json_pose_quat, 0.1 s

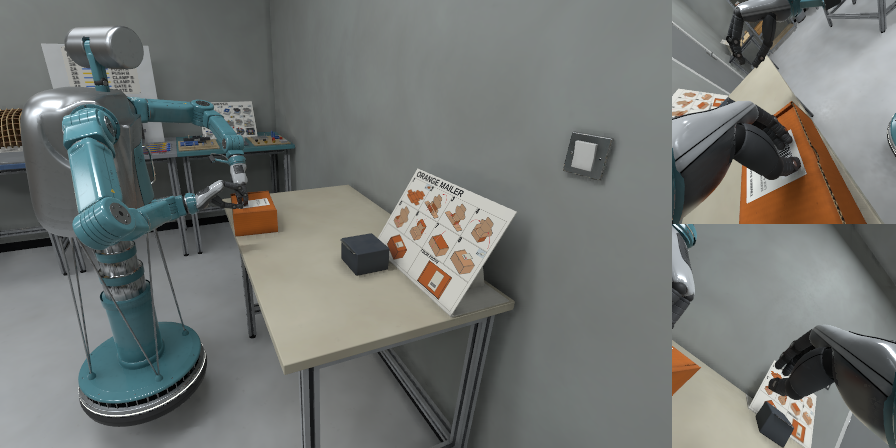R 432 -214 955, 86 4 -50, 50 2 86, 16, tips 15 31 125, 21 62 125, 4 62 126. L 445 -3 881, 1 3 -100, -13 99 3, 23, tips 15 -27 124, 21 -65 125, 4 -65 125. Base. Camera 342 -1381 1366, 31 87 -40, 94 -33 1
{"right": {"position": [0.432, -0.214, 0.955], "rotation": [0.344, 0.601, 0.625, 0.360], "gripper": 0.016, "thumb": [0.015, 0.031, 0.125], "index": [0.021, 0.062, 0.125], "middle": [0.004, 0.062, 0.126]}, "left": {"position": [0.445, -0.003, 0.881], "rotation": [0.004, -0.064, 0.998, 0.013], "gripper": 0.023, "thumb": [0.015, -0.027, 0.124], "index": [0.021, -0.065, 0.125], "middle": [0.004, -0.065, 0.125]}, "base": [0.000, 0.000, 0.000]}

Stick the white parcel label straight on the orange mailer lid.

{"right": {"position": [0.433, -0.214, 0.955], "rotation": [0.343, 0.601, 0.626, 0.360]}, "left": {"position": [0.445, 0.000, 0.875], "rotation": [0.002, -0.064, 0.998, 0.017], "gripper": 0.025, "index": [0.021, -0.067, 0.126], "middle": [0.004, -0.066, 0.125]}}
